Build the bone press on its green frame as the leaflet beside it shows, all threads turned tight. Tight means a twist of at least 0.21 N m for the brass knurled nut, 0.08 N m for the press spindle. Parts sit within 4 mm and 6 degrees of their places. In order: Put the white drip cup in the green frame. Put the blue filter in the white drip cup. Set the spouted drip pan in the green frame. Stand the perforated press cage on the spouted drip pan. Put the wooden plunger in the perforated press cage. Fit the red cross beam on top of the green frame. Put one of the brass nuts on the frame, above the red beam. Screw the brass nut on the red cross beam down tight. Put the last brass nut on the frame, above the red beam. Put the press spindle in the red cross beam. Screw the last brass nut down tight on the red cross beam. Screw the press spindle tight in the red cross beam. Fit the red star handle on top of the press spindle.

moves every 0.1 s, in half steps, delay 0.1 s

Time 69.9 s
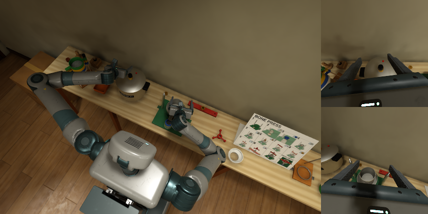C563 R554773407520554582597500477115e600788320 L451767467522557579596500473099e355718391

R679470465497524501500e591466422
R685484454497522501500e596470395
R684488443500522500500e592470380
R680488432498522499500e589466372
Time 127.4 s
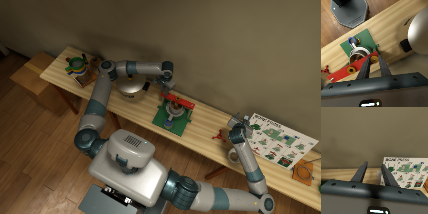C563 R640766376548557566581500441053e636759257 L521790428500600500445500584029e435727424

L496500498498648499500
L496500498498648499500e500496500
L496500498500646500500
L496500498500646500500
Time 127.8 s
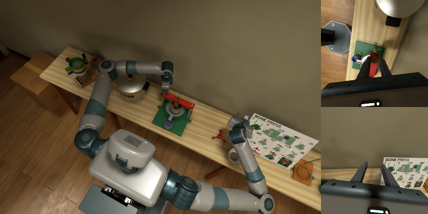C563 R640766376548557566581500441053e636759257 L521790428500600500526500597029e435726424

L496500498500646500500
L496500498500646500500e504494500
L496500498500648500500
L496500498500648500500
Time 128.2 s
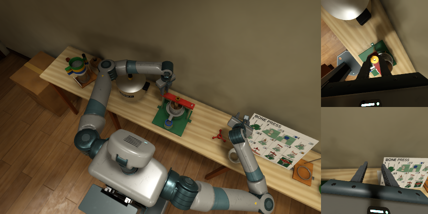C563 R640766376548557566581500441053e636759257 L521790428500600500589500547029e435725424

L496500498500648500500
L496500498500646500500
L496500498500646500500e504496500
L496500498500646500500
